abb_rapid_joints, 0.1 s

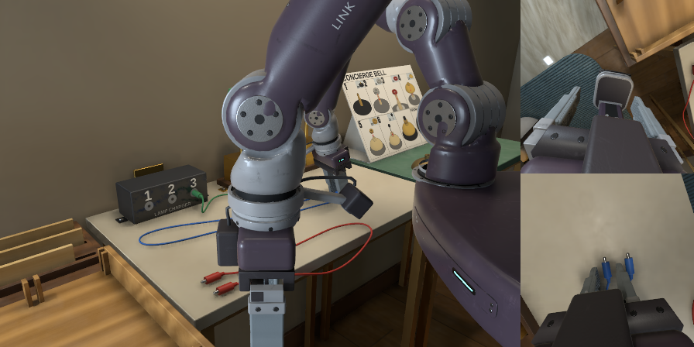R joints 58 27 34 98 -41 28 134, 202 -537 16, -28 -14 -95, -45 89 0, 31. L joints -9 12 17 116 1 34 8, 394 122 138, 0 0 -100, 0 -100 0, 94. Torso joints 660. Base. Camera 395 483 434, 1 -94 -34, -100 -1 -1
T_ROB_R: MoveAbsJ [57.8,26.5,33.9,98.4,-41.0,27.9,133.5], vmax, fine, tool0;
T_ROB_R: g_MoveTo 31.5;
T_ROB_L: MoveAbsJ [-8.8,11.6,17.4,116.0,1.4,34.1,7.6], vmax, fine, tool0;
T_ROB_L: g_MoveTo 94.0;
Set_torso [659.9];
Set_base [0.0,0.0,0.0];

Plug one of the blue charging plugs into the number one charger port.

T_ROB_R: MoveAbsJ [57.7,26.6,33.7,98.4,-40.5,28.0,133.1], vmax, fine, tool0;
T_ROB_R: g_MoveTo 0.5;
Set_base [0.1,0.0,0.0];
